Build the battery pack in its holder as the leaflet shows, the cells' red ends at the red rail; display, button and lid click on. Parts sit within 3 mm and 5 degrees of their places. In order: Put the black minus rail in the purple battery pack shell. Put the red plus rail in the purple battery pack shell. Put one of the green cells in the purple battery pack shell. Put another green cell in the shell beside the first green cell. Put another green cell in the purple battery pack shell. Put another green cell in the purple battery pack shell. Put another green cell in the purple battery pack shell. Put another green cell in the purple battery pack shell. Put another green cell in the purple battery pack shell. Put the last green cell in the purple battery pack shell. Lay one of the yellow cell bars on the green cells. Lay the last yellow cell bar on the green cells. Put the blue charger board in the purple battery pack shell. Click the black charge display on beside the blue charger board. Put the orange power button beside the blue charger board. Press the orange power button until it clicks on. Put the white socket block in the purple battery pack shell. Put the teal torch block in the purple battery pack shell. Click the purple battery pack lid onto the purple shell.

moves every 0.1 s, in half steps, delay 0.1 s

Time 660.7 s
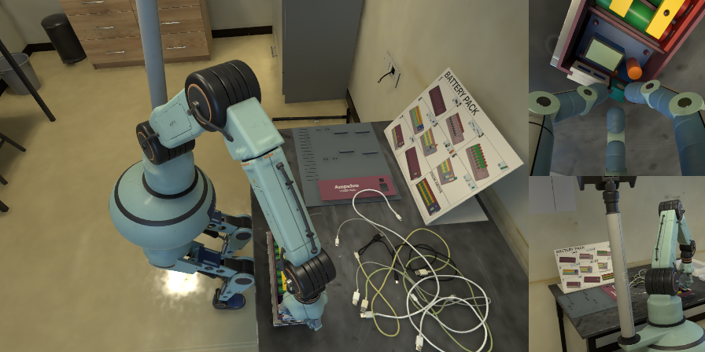C550 R509707312501600501600499506019t500482646i515508646m485507646e473587365

R500496500i501501500
R500490500i501501500
R501484502t500499500m499501500
R499480506t500499501
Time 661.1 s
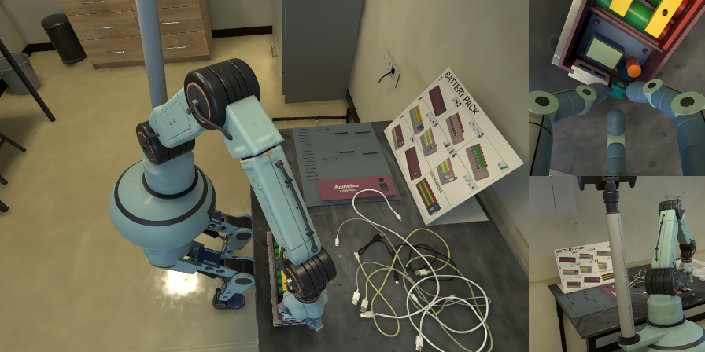C550 R509706312501600501600499506022t500481646i517509646m483509646e472586366

R497478521
R497478538
R495486565
R492496587
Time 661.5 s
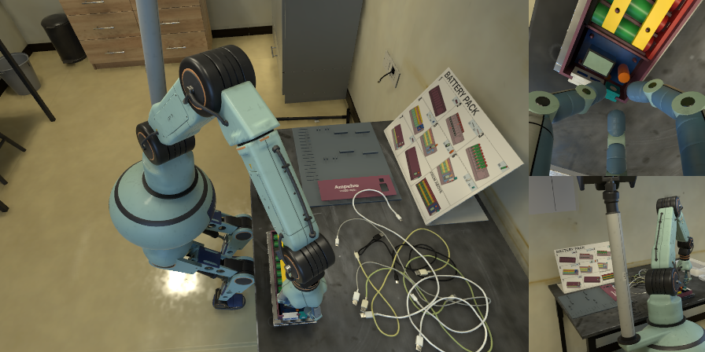C550 R509702318501600500600499506023t500480647i517509646m483509646e471582370

R490500600
R489500603498498501500
R491500595
R493500584
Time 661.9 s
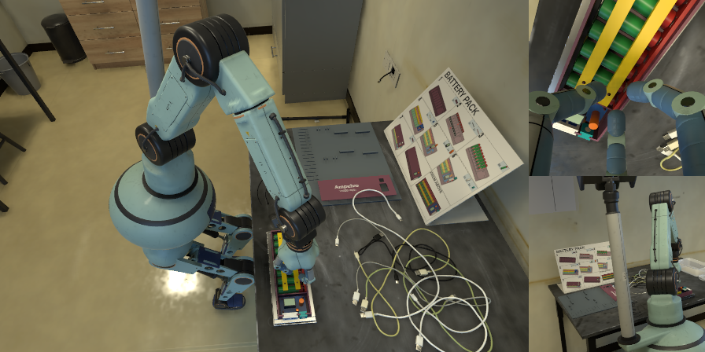C550 R507702340500600499600500507023t500480647i517509646m483510646e468575382

R495500558
R495500537
R498500516
hold
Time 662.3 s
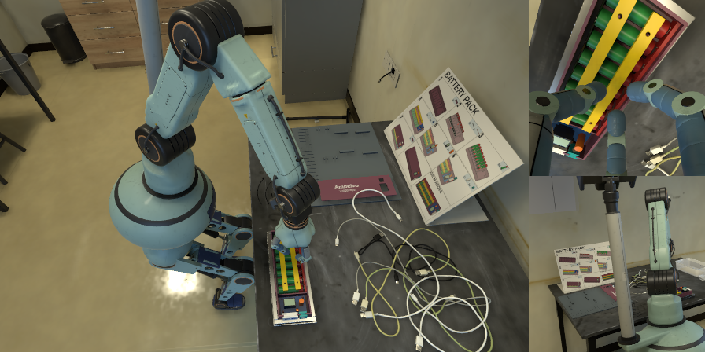C550 R505702351500600499600500507023t500480647i517509646m483510646e466571389

hold
R508490512501492502500t500494500i505503501m495503501
R517478525501482502500t500482500i516509501m485509501
R534472547500468500500t500472500i525515500m475515500
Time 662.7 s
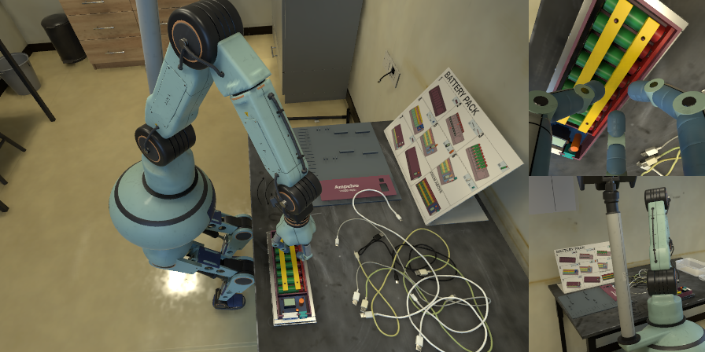C550 R507700353500600500599500511030t500476647i520511647m480511647e465571390

R548474569500454500500t500466500i531518500m469518500
R560484587500440500500t500469499i531518499m469518499
R567496597502434499500t500478499i521512499
R570500602502430499500
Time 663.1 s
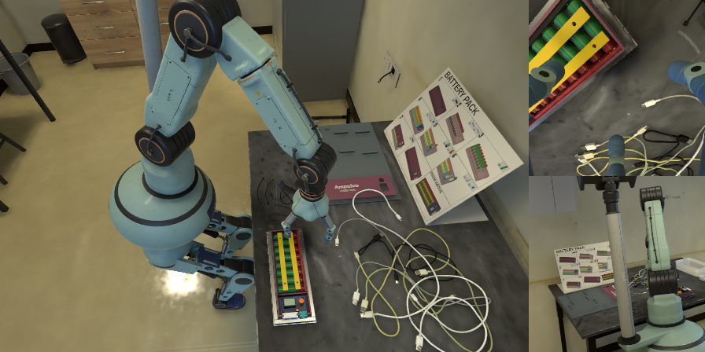C550 R519696372500600499585501553117t500433647i558533647m442533647e466570399

R569500601502432499500
R570502602502430499500
R570504602502430499500
R570514602502430499500
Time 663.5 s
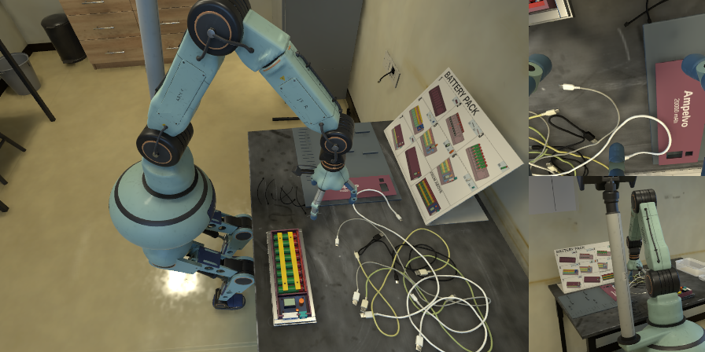C550 R532696391500600499553501585125t500429647i561535647m439535646e471572404

R569528601502432499500
R561544589502440499500
R552554576502448499500
R536546551501464497500
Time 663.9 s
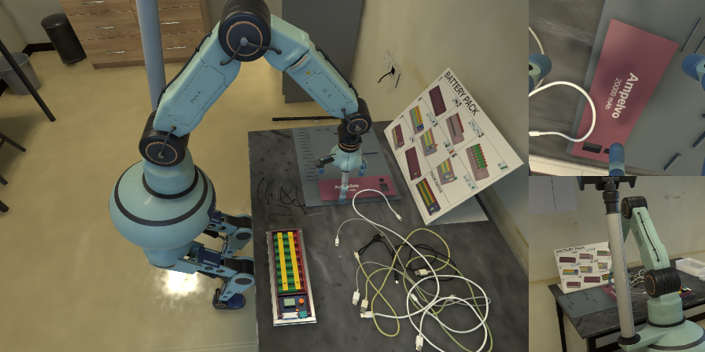C550 R546703412500600499507501600125t500429646i561535647m439535646e481579410

R522530529501480497500
R510514512
R502504503502498499500
hold
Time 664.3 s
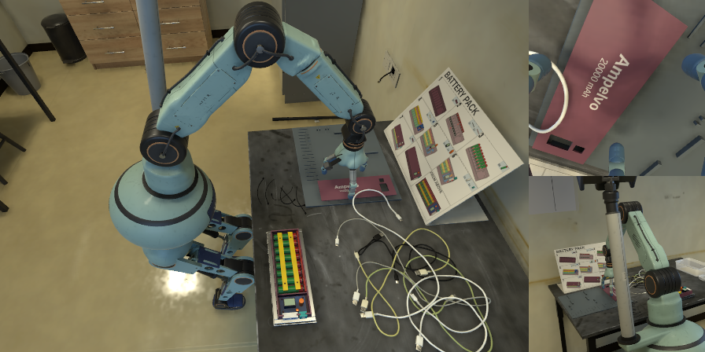C550 R551708418501600499494501600125t500429646i561535647m439535646e487585414

R499500498
hold
hold
R500520500
R502540499
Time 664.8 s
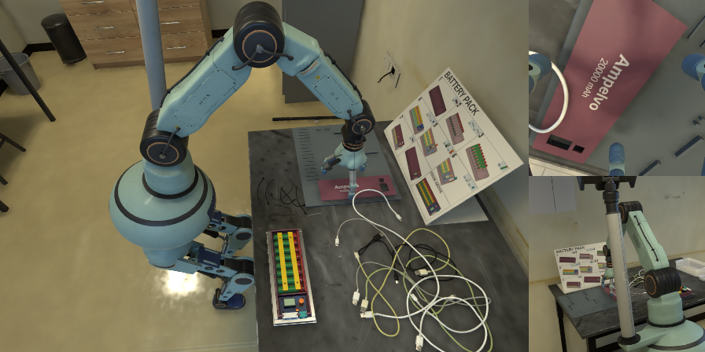C550 R550708418501600500493500600125t500429646i561535647m439535646e487585414

R502540499
R500526500
hold
R500504500
